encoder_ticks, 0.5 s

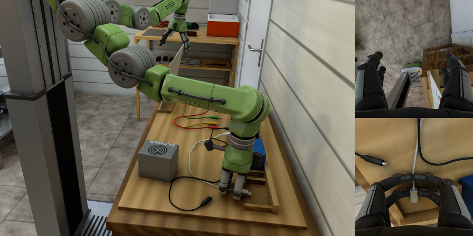R joints 16 36 6 47 145 109 54, 592 -346 12, -3 1 -100, 26 97 0, 0, tips 19 -7 131, 18 5 132, -18 13 130, -18 -14 130. L joints 57 -5 70 44 118 136 -127, 298 612 168, -14 14 -98, 95 -25 -17, 126, tips 18 74 147, 18 -74 147, -18 -74 147, -18 74 147. Torso joints 826. Base. Camera 515 -992 535, -10 89 -44, 99 13 3
2233,2453,2112,2578,3696,3288,2659,0,19,-7,131,18,5,132,-18,13,130,-18,-14,130,2694,1996,2844,2551,3385,3599,606,126,18,74,147,18,-74,147,-18,-74,147,-18,74,147,826,0,0,2048

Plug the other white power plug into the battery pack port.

2211,2307,2223,2715,3605,3449,2515,0,19,7,120,18,-18,113,-18,-7,117,-18,7,117,2694,1996,2844,2551,3385,3599,606,126,18,74,147,18,-74,147,-18,-74,147,-18,74,147,826,0,0,2048
